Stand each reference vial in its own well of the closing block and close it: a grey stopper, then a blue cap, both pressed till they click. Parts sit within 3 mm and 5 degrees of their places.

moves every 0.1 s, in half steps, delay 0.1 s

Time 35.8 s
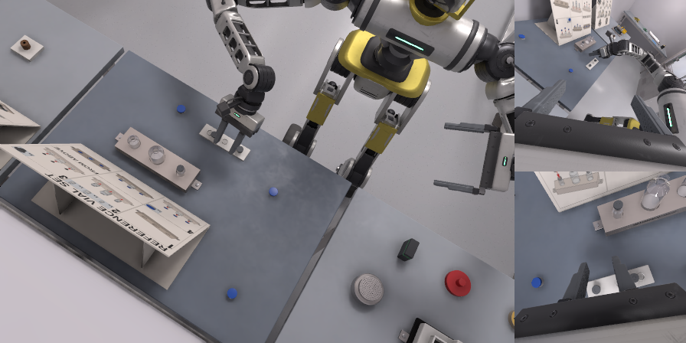C567 R513757370468583455418500557039e502715461 L619690340416545531515464592110e704722344

R551538523500494500500
R526526511
hold
hold
hold
R498516493500498500494
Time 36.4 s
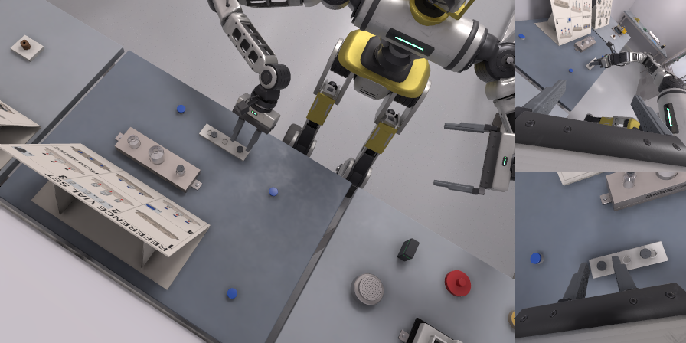C567 R520762373469583454417500555039e502717462 L619690340416545531515464592110e704722344

R496530488500498500487
R495532492
R497526497
R500516500
hold
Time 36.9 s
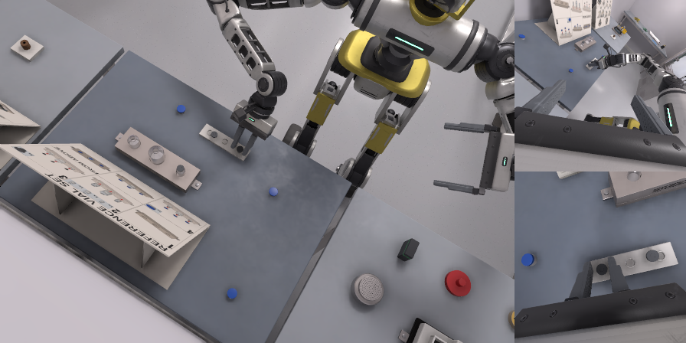C567 R519769371470583454416500555026e503719461 L619690340416545531515464592110e704722344

hold
R500500500500500500494
hold
R500500500500500500494
hold
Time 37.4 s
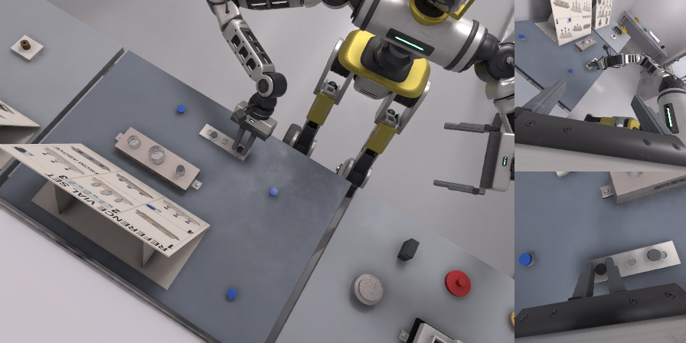C567 R519769371470583453416500555018e503719461 L619690340416545531515464592110e704722344

hold
hold
R489474500500504500500
R473450499500508500500e494474500
R444444495500512500500
R418448491500516500500
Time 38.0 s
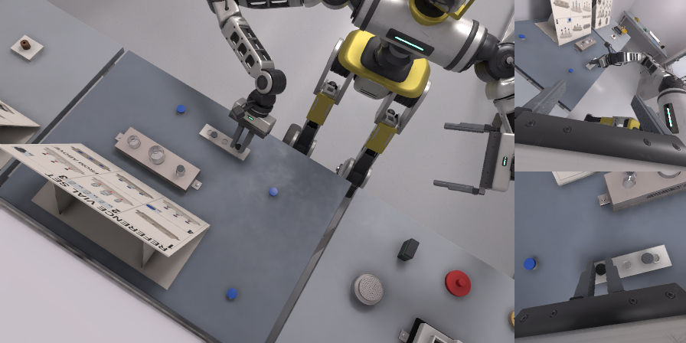C567 R515762371468583455418500558017e502715462 L619690340416545531515464592110e704722344

R403454492501516498500
R398458493500516500500
R399462491499516502500
R399464491499516502500
R397470490500516500500
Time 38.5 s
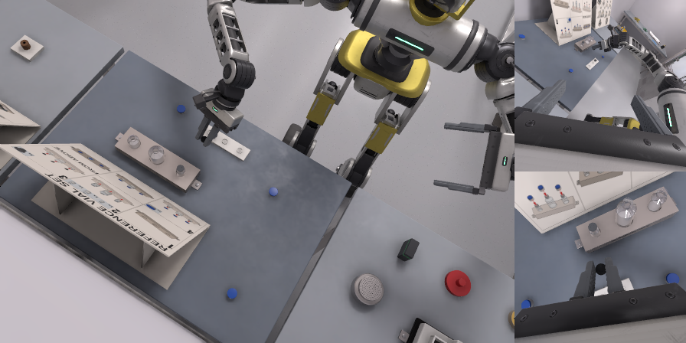C567 R488750369462583460428500570017e501711462 L619690340416545531515464592110e704722344

R401476492500514500500
R430492494500510500500
R463502497499506502500
R487506500
hold
